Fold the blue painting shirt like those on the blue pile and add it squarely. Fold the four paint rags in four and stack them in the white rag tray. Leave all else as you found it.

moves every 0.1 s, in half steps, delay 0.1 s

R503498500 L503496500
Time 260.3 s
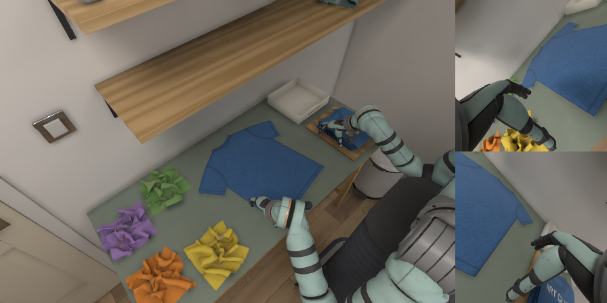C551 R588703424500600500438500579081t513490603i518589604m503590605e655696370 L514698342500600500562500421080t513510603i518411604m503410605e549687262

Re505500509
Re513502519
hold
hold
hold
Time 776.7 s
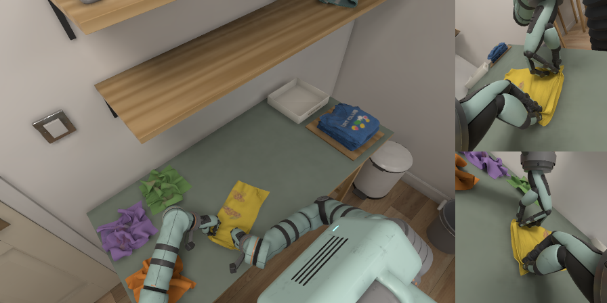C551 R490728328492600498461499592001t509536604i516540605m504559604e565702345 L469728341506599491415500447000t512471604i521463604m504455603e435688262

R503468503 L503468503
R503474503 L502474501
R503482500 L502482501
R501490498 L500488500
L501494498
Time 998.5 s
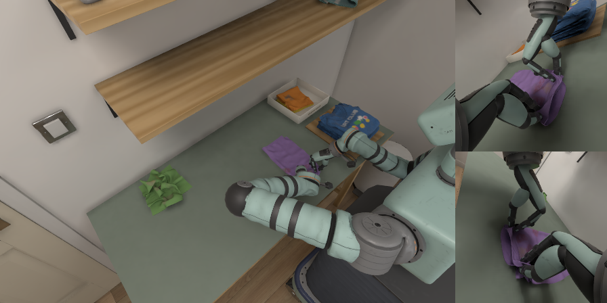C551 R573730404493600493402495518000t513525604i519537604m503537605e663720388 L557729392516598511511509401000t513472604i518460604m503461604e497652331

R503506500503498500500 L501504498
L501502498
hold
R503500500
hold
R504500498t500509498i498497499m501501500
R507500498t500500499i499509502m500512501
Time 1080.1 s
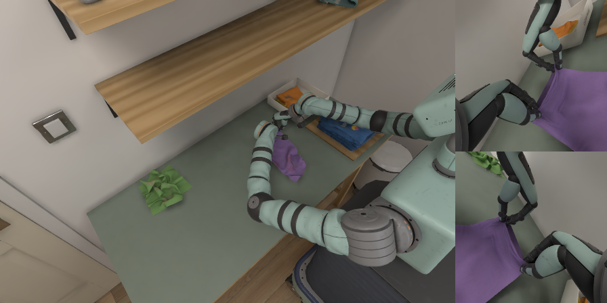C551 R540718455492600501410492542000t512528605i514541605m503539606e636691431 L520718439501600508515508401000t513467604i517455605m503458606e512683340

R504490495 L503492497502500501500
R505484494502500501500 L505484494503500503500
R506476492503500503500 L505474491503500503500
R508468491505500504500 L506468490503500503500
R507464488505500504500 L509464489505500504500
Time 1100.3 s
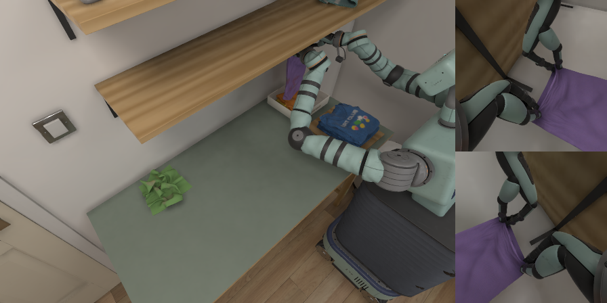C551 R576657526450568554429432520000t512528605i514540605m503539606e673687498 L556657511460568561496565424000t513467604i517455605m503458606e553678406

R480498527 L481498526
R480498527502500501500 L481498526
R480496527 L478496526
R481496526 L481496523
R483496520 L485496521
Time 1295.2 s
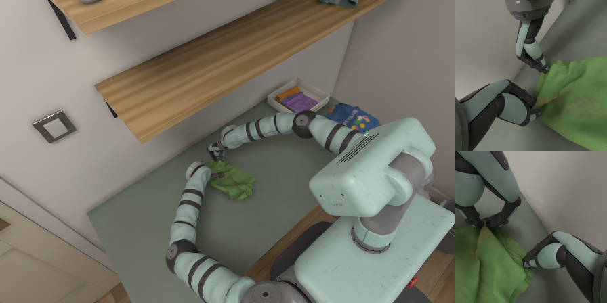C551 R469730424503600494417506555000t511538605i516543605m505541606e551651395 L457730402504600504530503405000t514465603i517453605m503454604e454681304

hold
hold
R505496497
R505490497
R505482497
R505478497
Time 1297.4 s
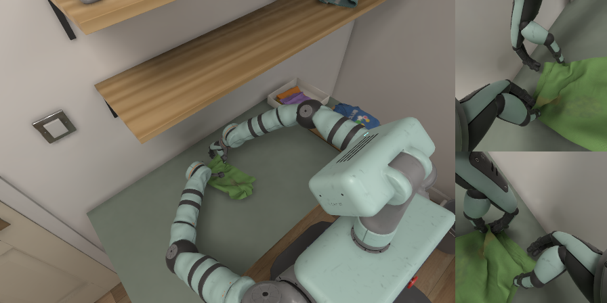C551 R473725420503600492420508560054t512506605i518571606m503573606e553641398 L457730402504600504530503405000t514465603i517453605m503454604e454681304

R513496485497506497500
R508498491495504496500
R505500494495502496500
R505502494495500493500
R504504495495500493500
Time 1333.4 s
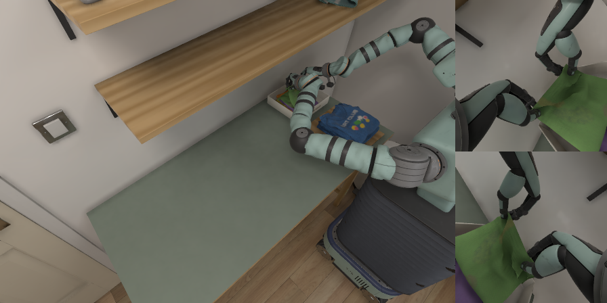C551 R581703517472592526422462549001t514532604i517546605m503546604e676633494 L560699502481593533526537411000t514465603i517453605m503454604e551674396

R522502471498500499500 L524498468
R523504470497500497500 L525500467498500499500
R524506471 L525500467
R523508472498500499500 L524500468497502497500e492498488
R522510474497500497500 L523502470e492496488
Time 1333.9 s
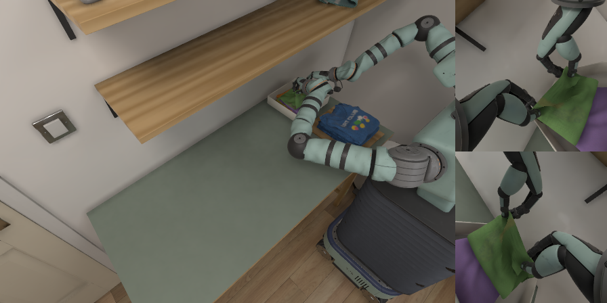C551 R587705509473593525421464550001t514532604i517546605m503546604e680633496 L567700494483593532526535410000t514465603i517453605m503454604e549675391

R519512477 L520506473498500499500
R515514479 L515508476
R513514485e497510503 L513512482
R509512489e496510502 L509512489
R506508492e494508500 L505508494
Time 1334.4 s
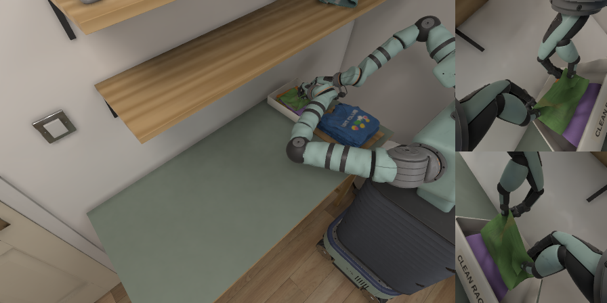C551 R590709504474593524421465550001t514532604i517546605m503546604e681634497 L571703489483594531526535410000t514465603i517453605m503454604e548677389

Re496502499
L503498497
R503498500
hold
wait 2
R499498502502500501500 L497496500
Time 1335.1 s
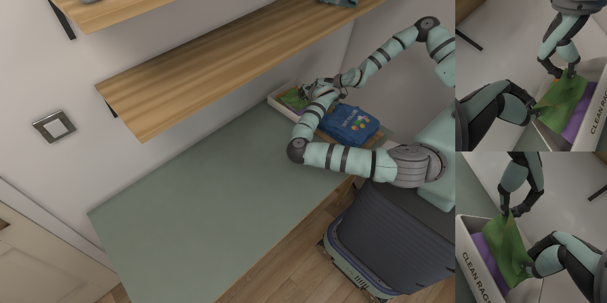C551 R590710504474594524421465550001t514532604i517546605m503546604e680634496 L572704488483594531526535410000t514465603i517453605m503454604e548677389

R496498505 L493496505502500501500
R496498507503500503500 L491498511505500504500
R495500509506500505500 L488500514506500505500
R493502512507500504500 L486500517506500505500
R491502514507500504500 L485500518506500505500
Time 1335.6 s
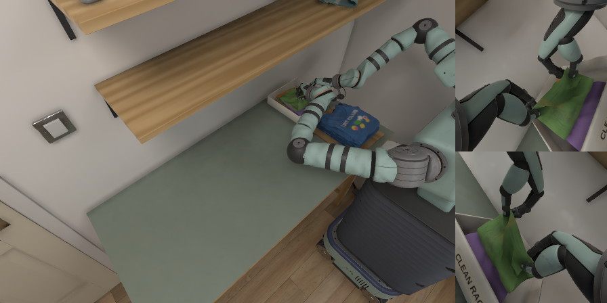C551 R588710506471592527422461549001t514533603i517547605m503546604e680637497 L569705492481592534525538411000t514465603i517453605m503454604e549678389

R490502515506500505500 L485502518508500506500
R490504515506500505500 L485504518508500506500
R491508516506500505500 L487508518506500505500
R493510515506500505500 L486510517505500504500
R493510512506500505500 L487510515505500504500
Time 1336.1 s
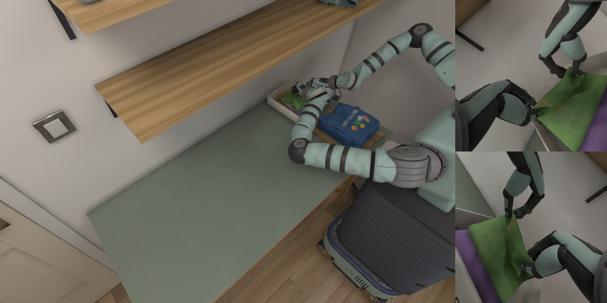C551 R585713511467589532424455546001t514533603i517547605m503546604e678642498 L564707497477589539523544413000t514465603i517453605m504454604e551681391

R493508512505500504500 L488508514505500504500
R495506512503500503500e490514499 L492506509505500504500
R498504506503500503500e488510498 L495504506
R500502503 L497500503
hold
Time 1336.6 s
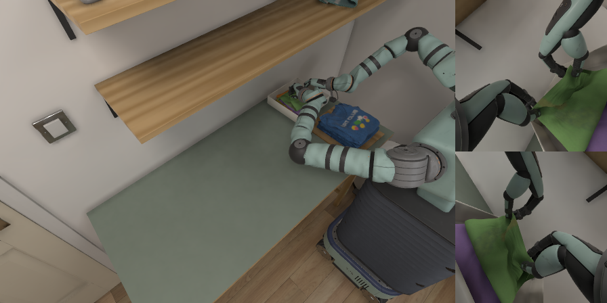C551 R583715513465587535425452545001t514533603i517547605m503546604e677645498 L562710500475587541522547414000t514465603i517453605m504454604e552683392

hold
hold
R503498497497500497500 L500498497498498499500
R504502495495500496500 L500502497495498496500
R505506494492500494500 L501504496492500494500
R506506492489500491500 L502506494489500491500
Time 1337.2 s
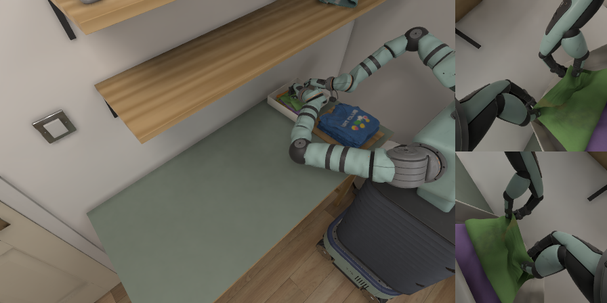C551 R584716513467589533424455546001t514533603i517547605m503546604e676644498 L563710500477589539524544414000t514465603i517453605m504454604e552683393

R508506491486500488500 L502510494486500491500
R509508492483500489500 L504512493485500490500
R508508494483500489500 L504510493483500489500
R508508494485502487500 L504510495485500487500e503482513
R506506492485502487500 L504512495485500487500
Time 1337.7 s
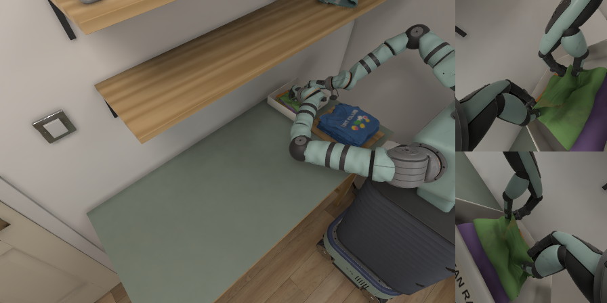C551 R585719511477595520420469552001t514533603i517547605m503546604e674640496 L564714499486595527527530409000t514465603i517453605m504454604e552679395

R505506494485500487500 L502510494483500489500
R507506495486500488500 L502510494485500490500
R507502495486500491500 L502508494486500491500
R504500495490500494500e490498494 L501506496491500492500
R504500495494500495500 L501502496494500495500
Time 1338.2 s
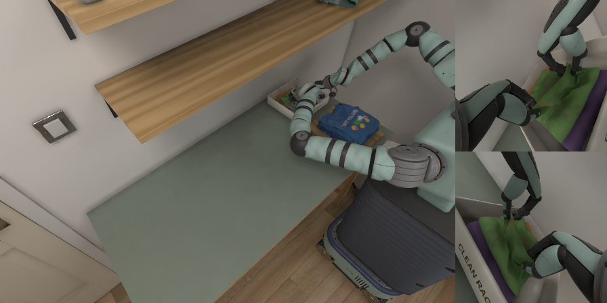C551 R587721509487599507418485555001t514533603i517547605m503545604e671636493 L565718497496599514529515406000t514465603i517453605m503454604e553677397

L503500497
hold
hold
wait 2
R500498500 L498496499
R500498503 L496496502
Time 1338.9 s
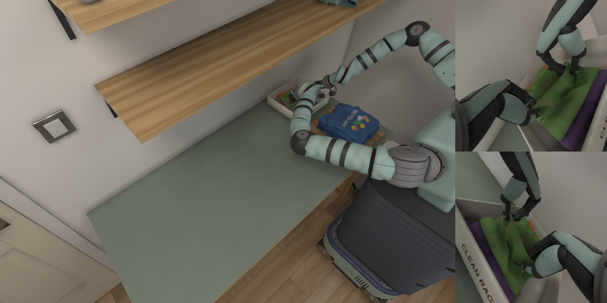C551 R587721509488599506418487555001t514533603i517547605m503545604e671636492 L565719497498599512530512405000t514465603i517453605m503454604e553677397

R499496504 L496496505
R496496507502500501500 L495496506502500501500
R495496509 L494496508
R495496509502500501500 L492496509502500501500
R494496510 L492496509
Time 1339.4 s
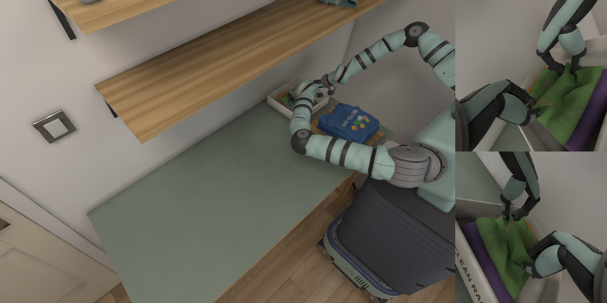C551 R585721511488599506418487555001t514533603i517547605m503545604e670637492 L563719499497599513529513405000t514465603i517453605m503454604e554677399

R494496510502500501500 L492496509503500503500
R495496509503500503500 L494494508
R496496507 L495494506
R498496506 L496496505502500501500
L497496503
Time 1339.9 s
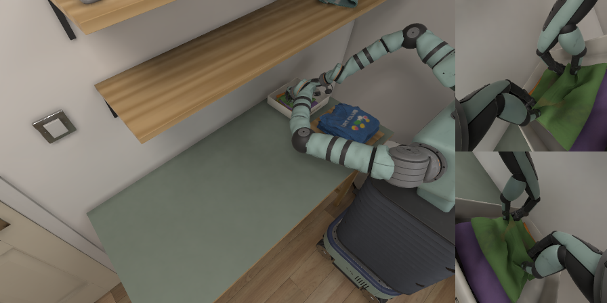C551 R583721514487599507418485555001t514533603i517547605m503545604e669638492 L561719502496599514529515406000t514465603i517453605m503454604e555677400

R500496500
hold
hold
hold
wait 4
R504496498502500501500t500510497i500492497 Lt501489496
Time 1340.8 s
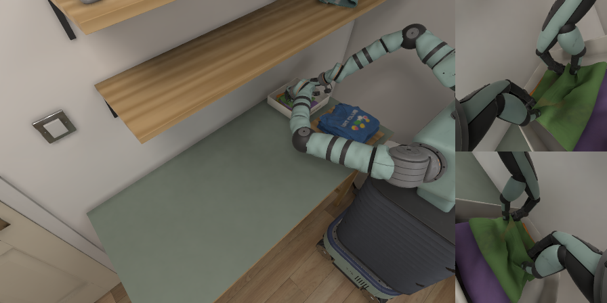C551 R582721514487599507418485555001t514533603i517547605m503545604e668638492 L560719503496599515529515406000t514465603i517453605m503454604e555677400

Rt500502499i500499499m500503501 L501496498t500498499i500501499m500497500
Rt499490501i501510500m500513501 Lt499512501i500490501m500488501
Rt499483501i500516500m500517501 Lt499519502i500484501m500484501
Rt499483501i500516500m500514500 Lt499519501i500485500m500486500
Ri500509500 Lt500511500i500491500
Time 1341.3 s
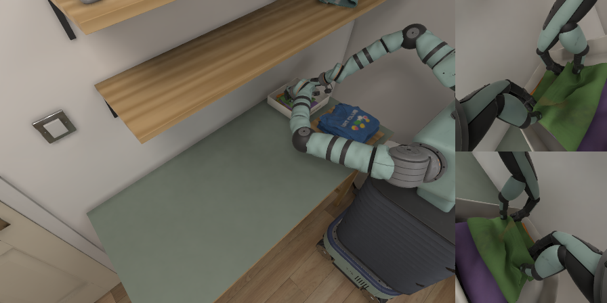C551 R583721515486599508418484555024t513522605i518558605m503559605e669638492 L560718503496599515529515406023t513478605i517442606m503441605e555677401

Li500497500m500497500
Rt500499500
Lt500501500
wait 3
R503496497 L501494498
R503494497
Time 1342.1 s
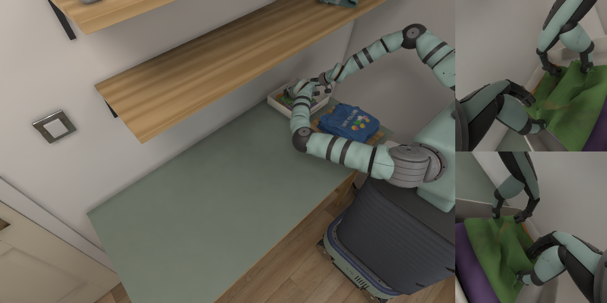C551 R583721515486599508418484555035t513515605i518563605m503563605e669638492 L560718503496599515529515406036t513485604i517436605m503436605e555677401

R501494498 L501494498
L503494497
R503496497
hold
R503494497 L501494498
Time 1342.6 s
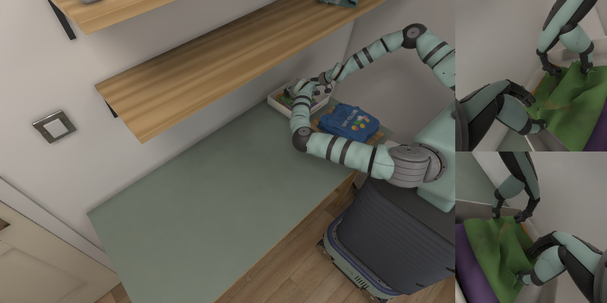C551 R582720514486599508418484555035t513515605i518563605m503563605e669638492 L560718503496599515529515406036t513485604i517436605m503436605e555677401

R503488500 L501486498
R503484500 L503480497502500501500
R503478497502500501500 L505474494503500503500
R504474495503500503500 L505470494503500503500
R505476497504500501500 L506474492503500503500
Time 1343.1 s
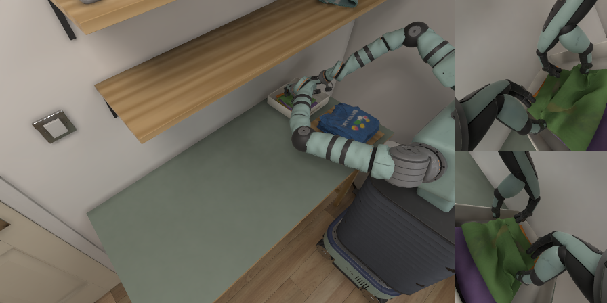C551 R582716515485599509418483555035t513515605i518563605m503563605e670635492 L561714502495599516529517406036t513485604i517436605m503436605e554675400

R507480495504500501500 L511480491505500504500
R506484492503500503500 L514486486505500504500
R511488491505500504500 L515490482503500503500
R514492486505500504500 L519492477503500503500
R518494481505500504500 L522492474505500504500
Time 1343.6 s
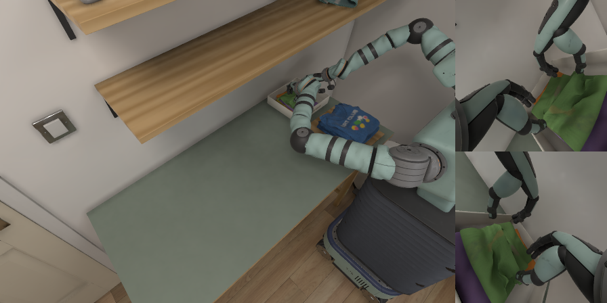C551 R584712513483598513419479554035t513515605i518563605m503563605e674633493 L564710499492598520529521407036t513485604i517436605m503436605e552675396

R520494480505500504500 L523494472
R517494480503500503500 L522496474503500503500
R514496483502500501500 L521496478
R510496488502500501500 L513496485502500501500e495498496
R506498492 L506498492e498496499
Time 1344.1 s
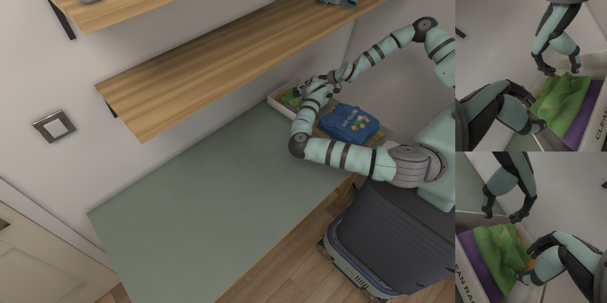C551 R588712509480597516419475553035t513515605i518563605m503563605e678634495 L569709493489597523528525407036t513485604i517436605m503436605e550675393

hold
R501496498
L503496497
hold
hold
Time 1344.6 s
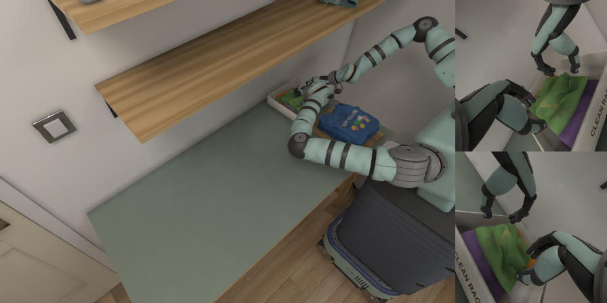C551 R589712508480597516419475553035t513515605i518563605m503563605e678634495 L570709492489597523528525407036t513485604i517436605m503436605e550675393

R500498500 L502496501
hold
R503498500
L501498498
hold
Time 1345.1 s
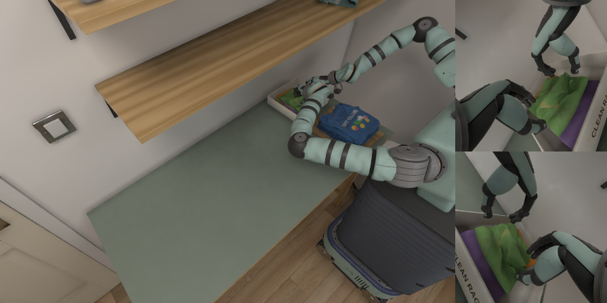C551 R588712509480597516419475553035t513515605i518563605m503563605e678634495 L570709493489597523528525407036t513485604i517436605m503436605e550675393

Lt500499500i500501500m500501500
R501498498 L501498498
L501502498498500499500t500494499i500504499m500502499
R503500497 L504508498498500496500t500497500i500503500m500503500
L505512497498500496500t500496500m500502500
R504500498 L505516497497500495500t500502501i500499501m500500501
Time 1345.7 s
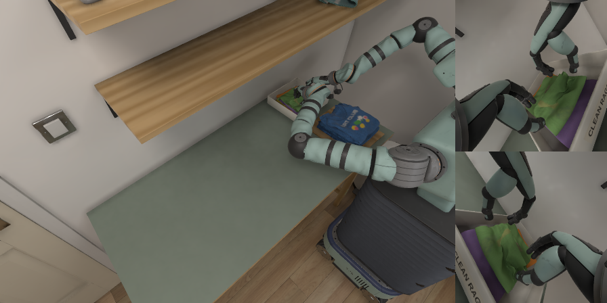C551 R589712509480597516419475553035t513515605i518563605m503563605e678634496 L570712493491597522528523407029t513481604i517440605m503439605e550676393

R504500498 L505518497497500495500t500499500i500502500m500501500
R504500498 L507518495497500495500t500501500i500501500
R504500498 L507518495495500496500
R504502498 L505518497495500496500i500499500
R504502498 L505518497497500495500
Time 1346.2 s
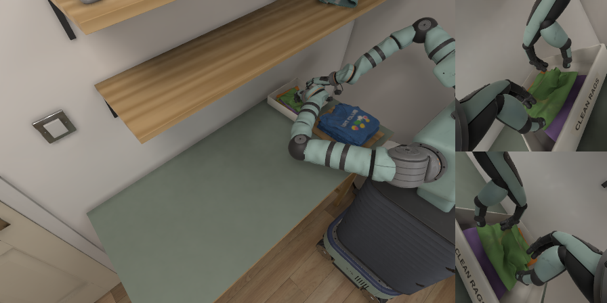C551 R589714509480597516419475553035t513515605i518563605m503563605e679635496 L571718492496598518530518406029t513482604i517440605m503440605e551679393

R504500498 L507518495497500495500
L505516497497500495500
R503498497 L505512497
L503508497498500499500
L503502497498500499500
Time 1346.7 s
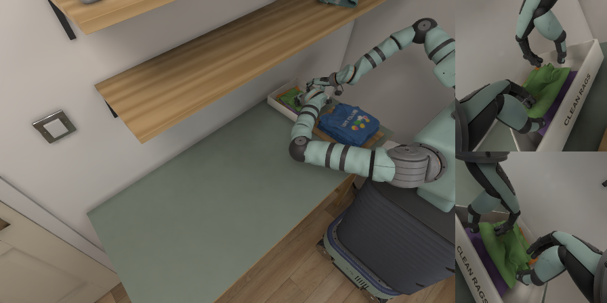C551 R590714508480597516419475553035t513515605i518563605m503563605e679636496 L572722492500599516530515406030t513482604i517440605m503440605e551681393

R503498500
hold
hold
L501498498i500502500m500501500
L501500498t500496500i500506500m500505500
L501500498
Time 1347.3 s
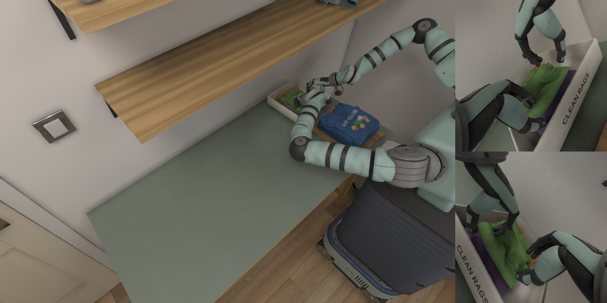C551 R590714509480597516419475553035t513515605i518563605m503563605e679636496 L573723492500599515530514406029t513482604i517441605m503440605e552681393

Lt500496500i500506500m500505500
L503496497t500496500i500506500m500505500
Li500506500m500505500
Lt500496500i500506500m500505500
Lt500496500i500506500m500505500
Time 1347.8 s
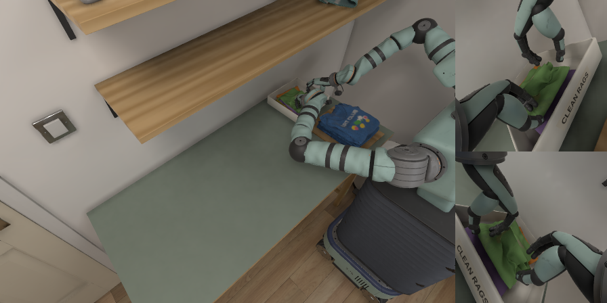C551 R590714509480597516419475553035t513515605i518563605m503563605e679636496 L573723491500599515530514406014t513476604i517450606m504448605e551681393

L501496496i500506500m500505500
Lt499496500i500507499m500505500
Lt499496500i500507498m500505500
Lt499495500i500506498m500506500
Lt500495500m500506500
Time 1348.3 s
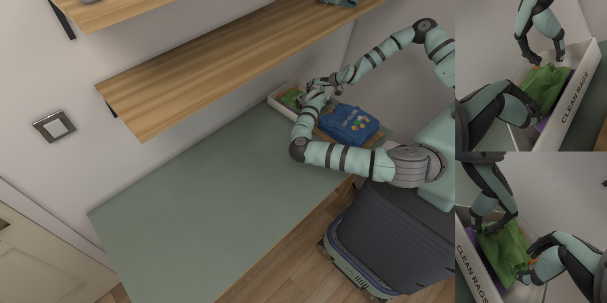C551 R590714509480597516419475553035t513515605i518563605m503563605e679636496 L573723491500599515530514406001t513471604i517459605m503456606e551681393

L503496497t500495500m500506500
Lt500494500
Lt500493500m500503499
Lt500492499
Lt501491499i500498501
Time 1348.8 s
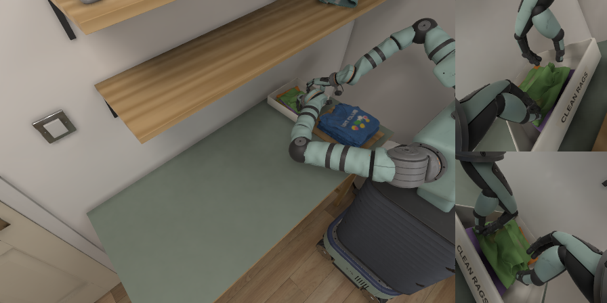C551 R590714509480597516419475553035t513515605i518563605m503563605e679636496 L573723491500599515530514406000t512468606i518460605m503460607e551681393

Lt501490497i500502500m501504498
Lt502485494i499507497m501506496
Lt502481493i499511495m501508496
hold
hold
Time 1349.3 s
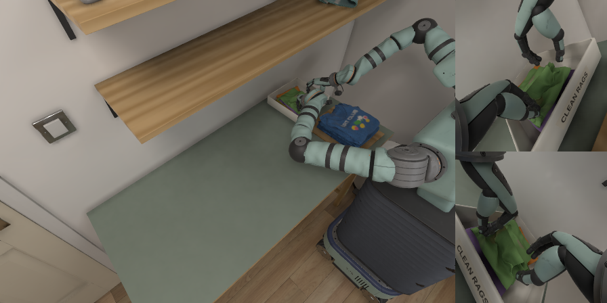C551 R590714509480597516419475553035t513515605i518563605m503563605e679636496 L573723491500599515530514406000t513462605i520459605m504463605e551681393

Li496509496
hold
hold
L499496502
L497496503
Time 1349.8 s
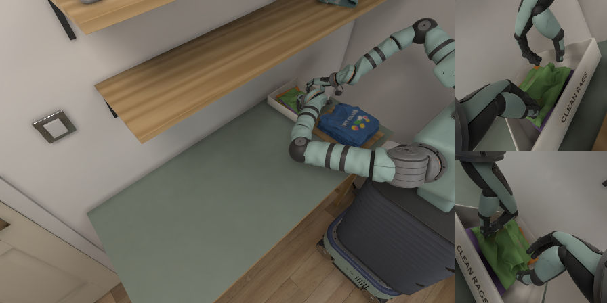C551 R590714509480597516419475553035t513515605i518563605m503563605e679636496 L573723491500599515530514406000t512461604i519458605m504463605e551681393

L496496505
L494496508
L494496508
L494496508
L492494509
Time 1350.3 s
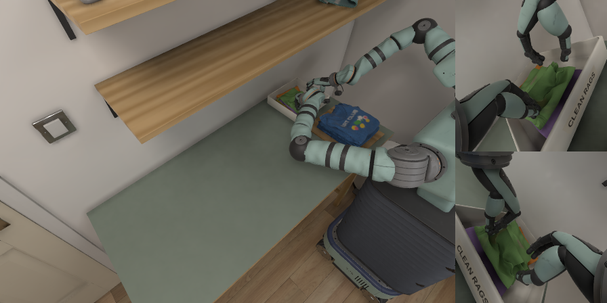C551 R590714509480597516419475553035t513515605i518563605m503563605e679636496 L570723493500599515530514406000t512461604i519458605m504463605e552681394

L492494509
L492496509
L492496509
L492496509
L494494508
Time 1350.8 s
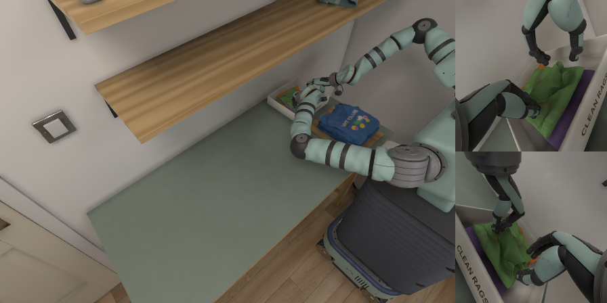C551 R590714509480597516419475553035t513515605i518563605m503563605e679636496 L568722497501599515530514406000t512461604i519458605m504463605e553680396

L494494508
L495494506
L496496505
L499496502
L500492500
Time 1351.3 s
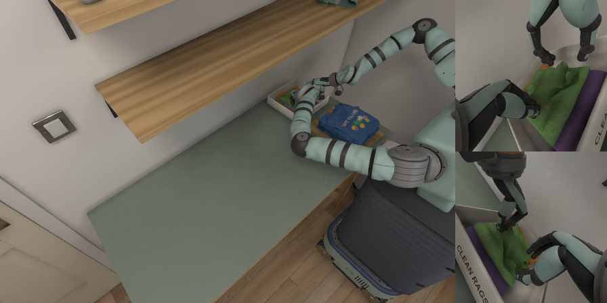C551 R590714509480597516419475553035t513515605i518563605m503563605e679636496 L566722498500599515530514406000t512461604i519458605m504463605e554680397

L501486498
L503482497
L503482497
L503484497
L501486498
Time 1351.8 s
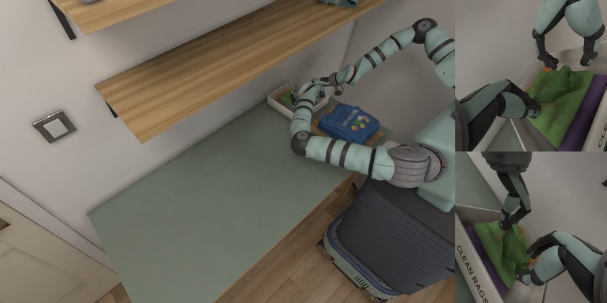C551 R590714509480597516419475553035t513515605i518563605m503563605e679636496 L566718498500599515530514406000t512461604i519458605m504463605e553678397

hold
hold
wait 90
L504496495m500504497
L505494494t502492497i499506498m500500499
L505492491503500500500t501506500i500494500m499488500
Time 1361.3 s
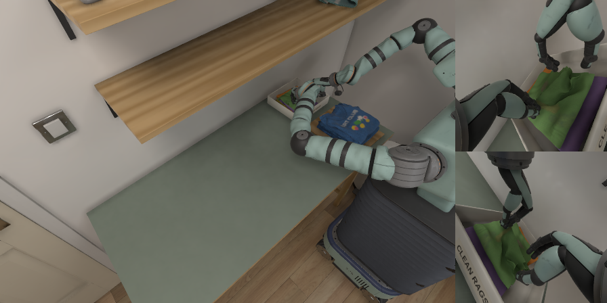C551 R590714509480597516419475553035t513515605i518563605m503563605e679636496 L567718498500599515530514406000t512461604i519458606m503462605e553678397

L506490490t501517500i499485500m500483501
L507490488503500503500t501516500i500484500m499483500
L507492488503500503500t500516500i499487500m500486500
L510494488e495496496
L510496488
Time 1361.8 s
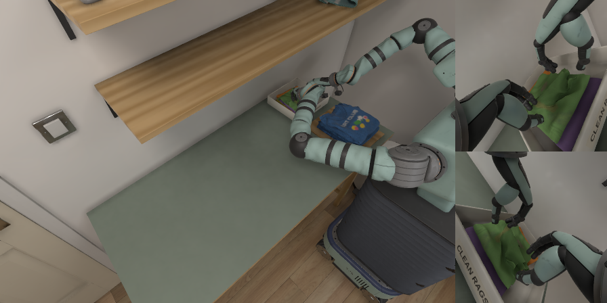C551 R590714509480597516419475553035t513515605i518563605m503563605e679636496 L569716495499598518530517406025t513479604i518441606m503441605e551677395

L510498488
L513498487
L513500487
L512500486
L510500488
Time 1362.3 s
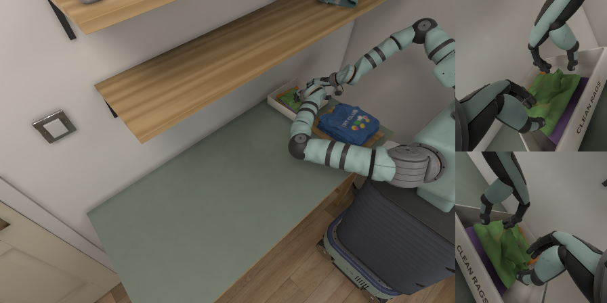C551 R590714509480597516419475553035t513515605i518563605m503563605e679636496 L571717492499598518530517406028t513481604i518440606m503440605e550678393

L511502491
L508502494
L504502495
L503506497
L503508497
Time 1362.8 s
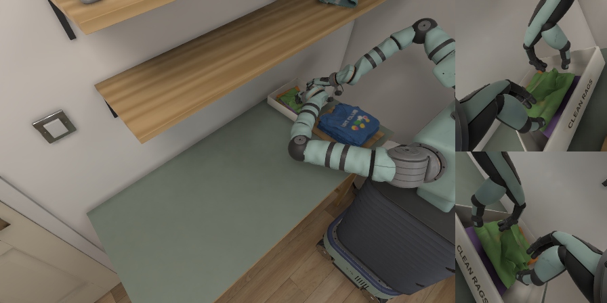C551 R590714509480597516419475553035t513515605i518563605m503563605e679636496 L573718491500598518530517406028t513481604i518440606m503440605e550679392

L503510497
L503512497
L503512497
L501510498
L501508498
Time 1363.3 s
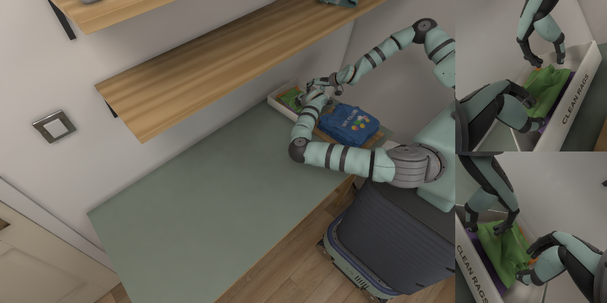C551 R590714509480597516419475553035t513515605i518563605m503563605e679636496 L573722491500598518530517406029t513481604i518440606m503440605e551681392

L501504498
L501500498
hold
hold
L501500498t500497500i500504500m500503500
L501502498t500495500i500506500m500505500
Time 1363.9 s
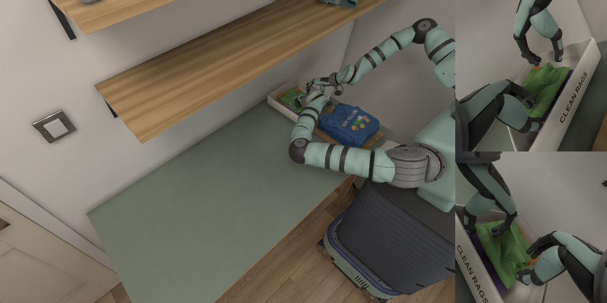C551 R590714509480597516419475553035t513515605i518563605m503563605e679636496 L573723491500598518530517406028t513481604i518440606m503440605e551682392

L500500500t500495500i500506500
L499498504t500495500m500505500
L499496507t500497499i500503499m500501500
L500496506t500499500i500501500m500502500
L500496503t500498499i500503499
